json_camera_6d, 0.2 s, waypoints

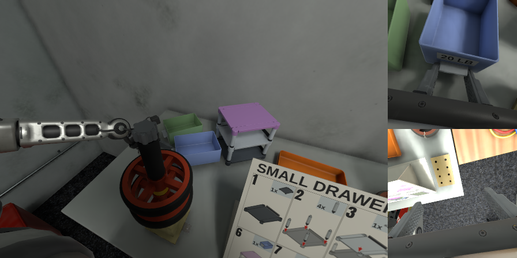R 563 161 69, 0 77 64, 91 26 -31, 110. L -81 95 577, 70 45 55, 18 63 -76, 45. Base. Head 24 40. Camera 487, 0 -77 -64
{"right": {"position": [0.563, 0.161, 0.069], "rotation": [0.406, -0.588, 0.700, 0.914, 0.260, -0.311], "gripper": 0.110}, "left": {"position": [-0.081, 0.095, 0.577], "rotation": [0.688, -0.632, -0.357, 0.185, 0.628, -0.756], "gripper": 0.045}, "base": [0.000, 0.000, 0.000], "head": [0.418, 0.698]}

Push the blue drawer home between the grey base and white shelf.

{"right": {"position": [0.563, 0.161, 0.069], "rotation": [0.406, -0.588, 0.700, 0.914, 0.261, -0.311], "gripper": 0.110}, "left": {"position": [-0.067, 0.087, 0.586], "rotation": [0.690, -0.636, -0.345, 0.210, 0.632, -0.746], "gripper": 0.035}, "base": [0.000, 0.000, -0.001], "head": [0.419, 0.698]}
